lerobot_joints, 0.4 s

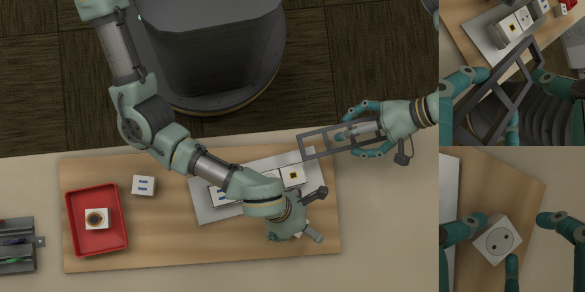R joints 63 -2 -51 65 73 -95 93, 651 101 60, 35 36 -87, 92 -30 25, 65, tips 0 -41 147, 35 20 146, -35 20 146. L joints 40 49 -20 100 -113 109 -87, 478 230 130, 6 -75 -65, 3 -65 76, 58, tips 0 34 147, 33 -19 147, -34 -20 147. Torso joints 316. Base. Camera 556 -69 1354, -9 2 -100, 19 98 1
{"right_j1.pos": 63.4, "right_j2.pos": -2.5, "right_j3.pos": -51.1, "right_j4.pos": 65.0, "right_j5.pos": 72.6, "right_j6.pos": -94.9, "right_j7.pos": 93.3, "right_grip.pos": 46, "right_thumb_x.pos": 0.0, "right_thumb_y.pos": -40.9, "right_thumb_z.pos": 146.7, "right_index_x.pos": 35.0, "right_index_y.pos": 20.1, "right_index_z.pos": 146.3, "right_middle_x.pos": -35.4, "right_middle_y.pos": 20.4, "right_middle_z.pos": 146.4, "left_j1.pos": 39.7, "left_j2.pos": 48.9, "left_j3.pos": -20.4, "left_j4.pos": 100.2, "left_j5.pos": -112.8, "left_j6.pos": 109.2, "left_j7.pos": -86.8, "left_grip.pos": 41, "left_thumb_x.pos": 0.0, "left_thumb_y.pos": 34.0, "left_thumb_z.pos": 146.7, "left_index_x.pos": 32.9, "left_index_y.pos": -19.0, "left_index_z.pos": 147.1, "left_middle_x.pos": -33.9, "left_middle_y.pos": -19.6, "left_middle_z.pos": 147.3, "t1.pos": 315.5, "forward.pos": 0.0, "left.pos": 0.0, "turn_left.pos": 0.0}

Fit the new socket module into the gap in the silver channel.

{"right_j1.pos": 62.9, "right_j2.pos": -2.5, "right_j3.pos": -51.2, "right_j4.pos": 64.8, "right_j5.pos": 72.0, "right_j6.pos": -94.2, "right_j7.pos": 92.8, "right_grip.pos": 43, "right_thumb_x.pos": 0.0, "right_thumb_y.pos": -36.9, "right_thumb_z.pos": 146.7, "right_index_x.pos": 32.0, "right_index_y.pos": 18.1, "right_index_z.pos": 146.3, "right_middle_x.pos": -32.4, "right_middle_y.pos": 18.4, "right_middle_z.pos": 146.4, "left_j1.pos": 39.7, "left_j2.pos": 48.9, "left_j3.pos": -20.4, "left_j4.pos": 100.2, "left_j5.pos": -112.8, "left_j6.pos": 109.3, "left_j7.pos": -86.7, "left_grip.pos": 30, "left_thumb_x.pos": 0.0, "left_thumb_y.pos": 33.8, "left_thumb_z.pos": 146.7, "left_index_x.pos": -12.0, "left_index_y.pos": -13.6, "left_index_z.pos": 127.1, "left_middle_x.pos": 11.0, "left_middle_y.pos": -14.2, "left_middle_z.pos": 127.3, "t1.pos": 315.6, "forward.pos": 0.1, "left.pos": 0.0, "turn_left.pos": 0.0}
